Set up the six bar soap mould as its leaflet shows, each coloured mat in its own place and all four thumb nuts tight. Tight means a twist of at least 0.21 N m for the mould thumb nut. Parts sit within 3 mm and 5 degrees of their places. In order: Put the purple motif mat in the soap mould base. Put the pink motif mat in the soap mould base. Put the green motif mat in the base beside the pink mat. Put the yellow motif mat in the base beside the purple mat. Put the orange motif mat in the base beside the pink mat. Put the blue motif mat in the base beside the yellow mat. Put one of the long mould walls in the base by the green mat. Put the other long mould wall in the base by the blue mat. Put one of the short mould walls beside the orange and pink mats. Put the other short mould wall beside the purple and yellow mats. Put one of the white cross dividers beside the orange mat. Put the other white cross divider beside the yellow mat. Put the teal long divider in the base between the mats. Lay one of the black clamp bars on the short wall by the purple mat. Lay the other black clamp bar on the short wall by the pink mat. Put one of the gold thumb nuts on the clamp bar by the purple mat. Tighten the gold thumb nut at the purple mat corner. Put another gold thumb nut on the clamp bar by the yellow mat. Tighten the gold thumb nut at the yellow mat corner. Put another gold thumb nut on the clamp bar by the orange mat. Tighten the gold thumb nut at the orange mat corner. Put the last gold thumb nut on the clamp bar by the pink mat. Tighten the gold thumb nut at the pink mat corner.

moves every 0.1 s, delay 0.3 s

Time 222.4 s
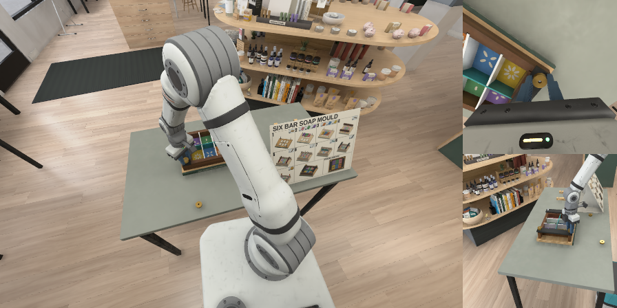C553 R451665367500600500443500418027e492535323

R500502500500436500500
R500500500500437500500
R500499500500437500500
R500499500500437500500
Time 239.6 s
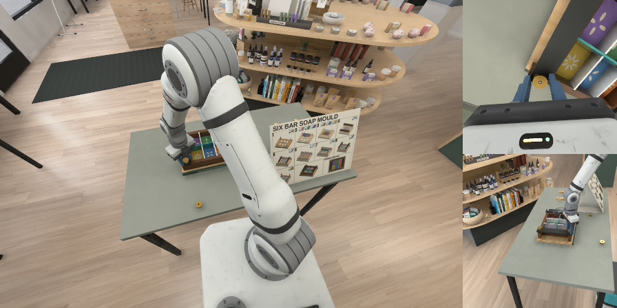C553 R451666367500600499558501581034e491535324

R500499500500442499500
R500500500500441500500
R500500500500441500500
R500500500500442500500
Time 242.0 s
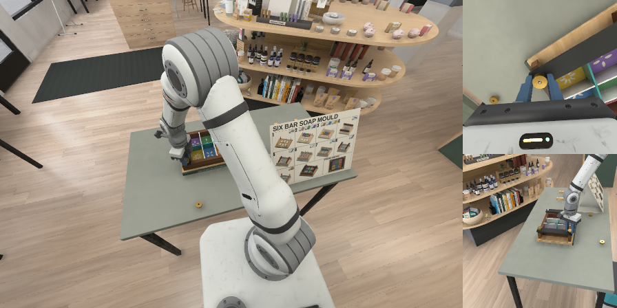C553 R452666367500600499530501595027e491535324

R500500500500561500500
R500500500500561500500
R500500500500558500500
R500500500500537500500
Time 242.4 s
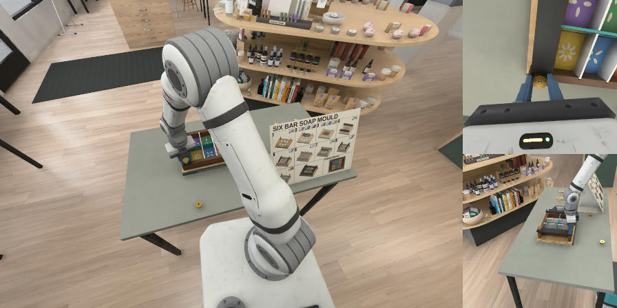C553 R451666367500600499593500538027e491535324

R500500500500515500500
hold
hold
R500500500500509500500
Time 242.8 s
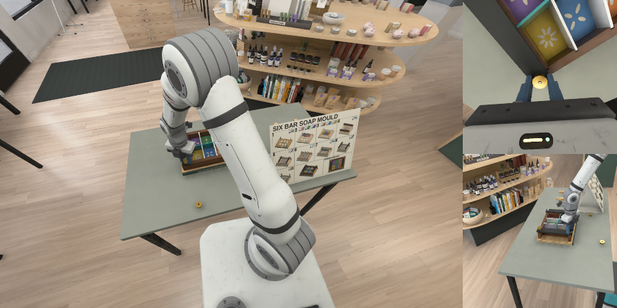C553 R451666367500600500597500474027e491535324

R500500500500518500500
R500500500500522500500
R500500500500522500500
R500500500500522500500
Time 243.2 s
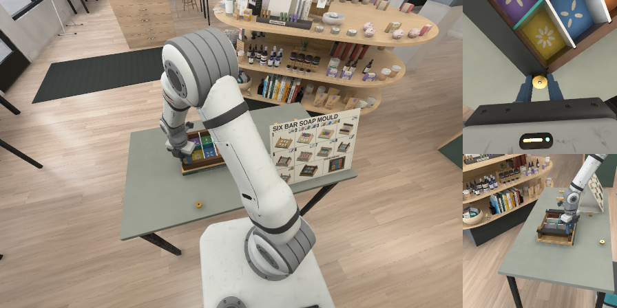C553 R451666367500600500594500465027e491535324

R500500500500522500500
R500500500500522500500
R500500500500523500500
R500500500500523500500
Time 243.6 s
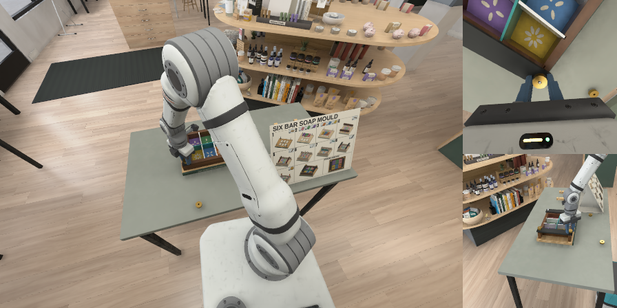C553 R451666367500600500578500438027e491535324

R500500500500522500500
R500500500500522500500
R500500500500523500500
R500500500500523500500
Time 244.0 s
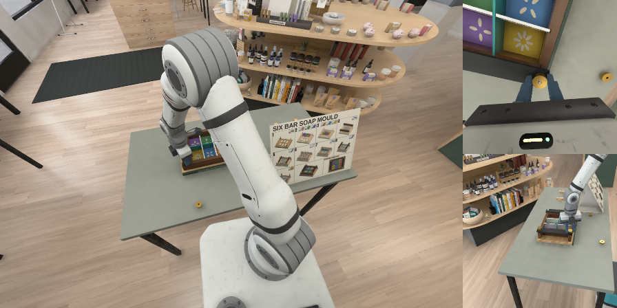C553 R451666367500600500554500416027e491535324

R500500500500522500500
R500500500500517500500
R500500500500511500500
R500500500500508500500
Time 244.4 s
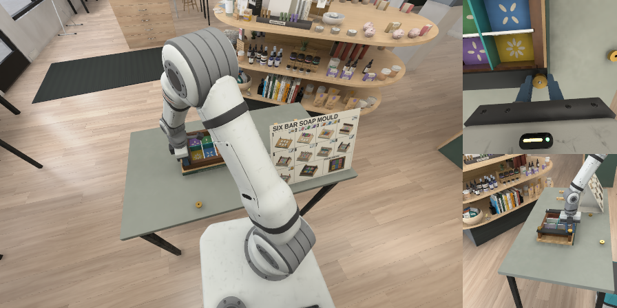C553 R452666367500600500525500403027e491535324

R500500500500507500500
R500500500500507500500
R500500500500508500500
R500500500500514500500
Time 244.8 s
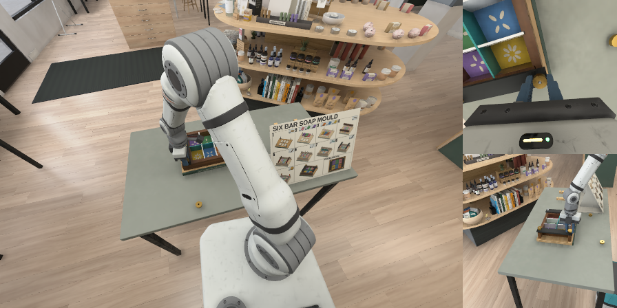C553 R452666367501600500509500400026e491535324

R500500500500519500500
R500500500500516500500
R500500500500512500500
R500500500500500500500
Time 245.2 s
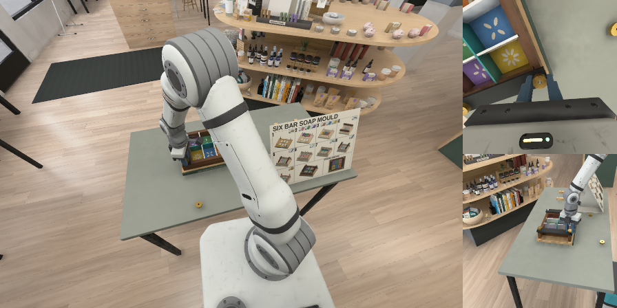C553 R451666367501600500493500400025e491535324

hold
hold
hold
hold
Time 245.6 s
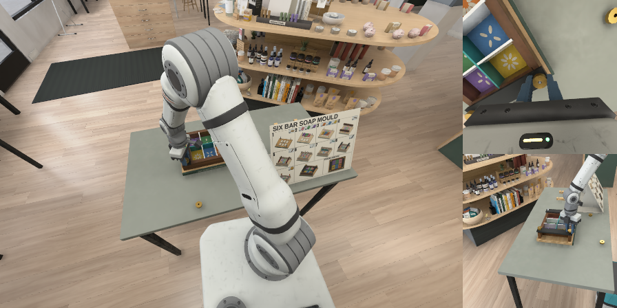C553 R451666367501600499484500401025e491535324

R500500500500500500500
R500500500500507500500
R500500500500513500500
R500500500500512500500
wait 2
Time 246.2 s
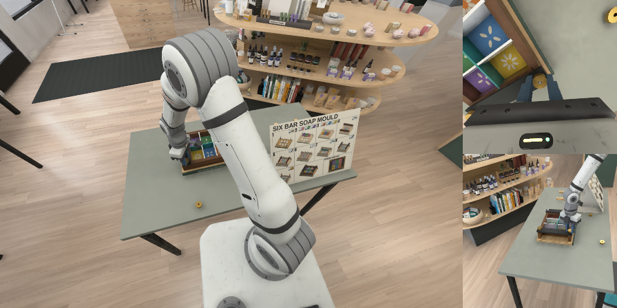C553 R451666367501600499482500402025e491535324

R500500500500502500515
R500500500500501500509
R500500500500501500500
hold
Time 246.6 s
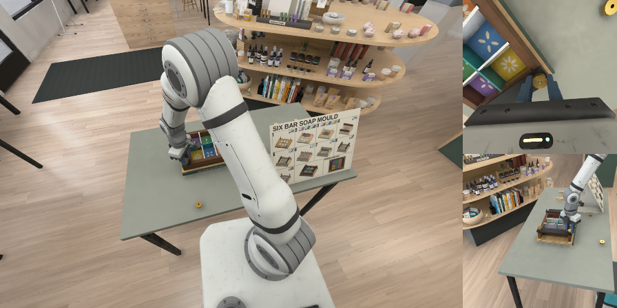C553 R451666367501600499473500404025e491535324

hold
hold
R501493499500499500510
R503485498500496500500
R508480494500489500500
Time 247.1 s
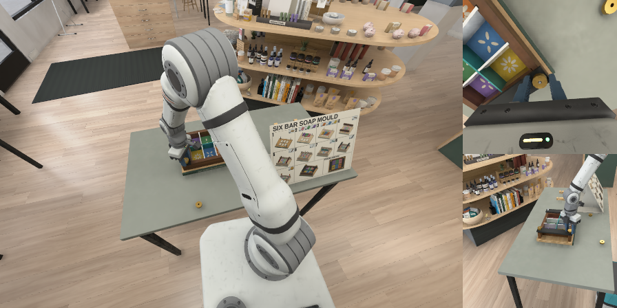C553 R451666367501600499472500404034e491535324

R513480489500480500500
R518486483500471500500
R522494478500465500500
R523499475500461500500
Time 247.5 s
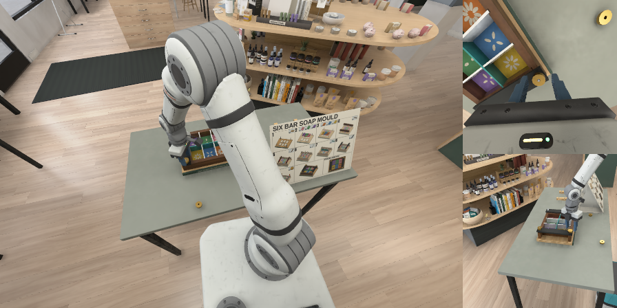C553 R454660365501600499482500402044e494532321

R521500473500460500500
R518500471500459500500
R515500469500459499500
R512500468500459499500
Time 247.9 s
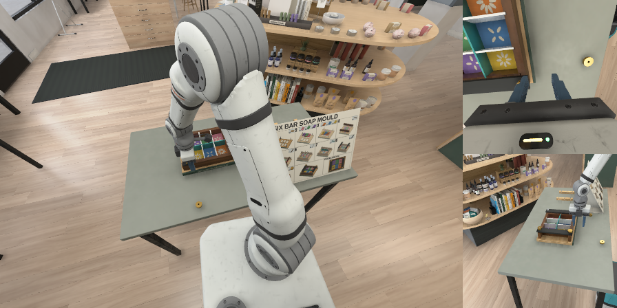C553 R462658356500600500532500405044e500526315

R510500467500460500500
R507500466499460500500
R504501466499459500500
R500508466500460499500
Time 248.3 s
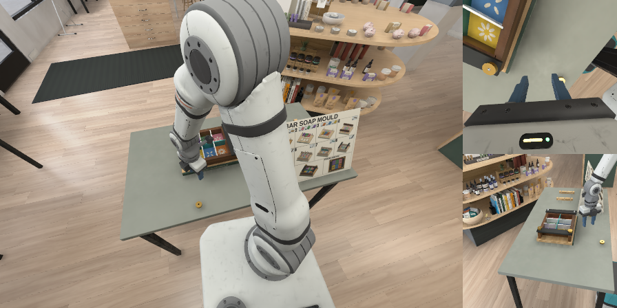C553 R468658344501600500579500439044e504522308

R498516468500462500500
R497525473499469500500
R497529481499477500500
R498524489500486500500
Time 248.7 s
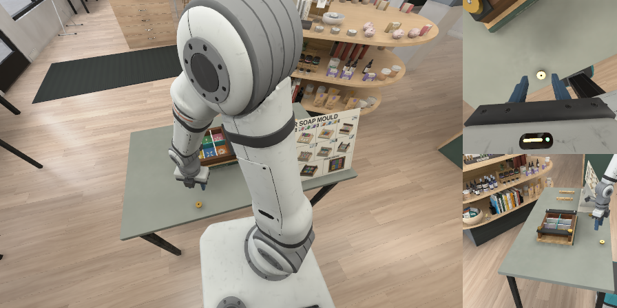C553 R470660330501600501600499492044e505520301

R499515495500493500500
R501507498
hold
R500500500
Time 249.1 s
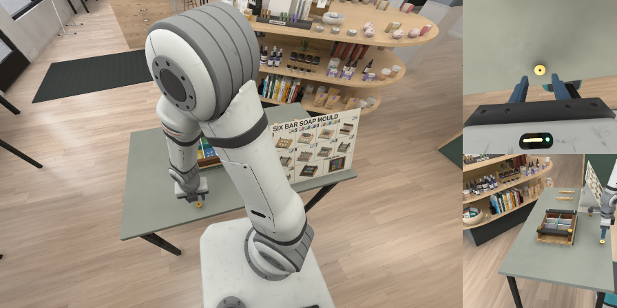C553 R469670322501600500598499522044e497524303

hold
hold
R500503500500495500500
R500507500500489500500
R499514500500484500500
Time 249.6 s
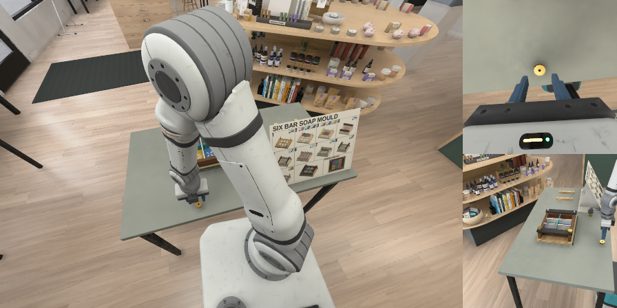C553 R469671322501600500597499523044e495525304

R499520500500483500500
R500524500500487500500
R500523500500493500500
R500517500
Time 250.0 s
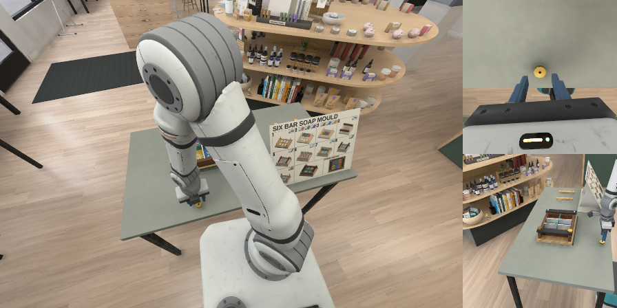C553 R469674322501600500594499535044e492527306

R500510500
R500505500
hold
hold
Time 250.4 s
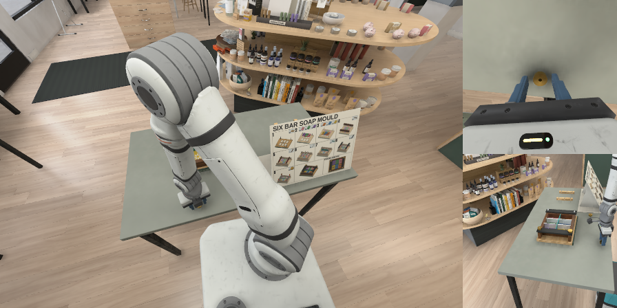C553 R469684322501600500588499547044e484533311

R500499500500500500460
R500499500500500500460
R500500500500500500460
R500500500500500500460
R500500500500500500466
hold
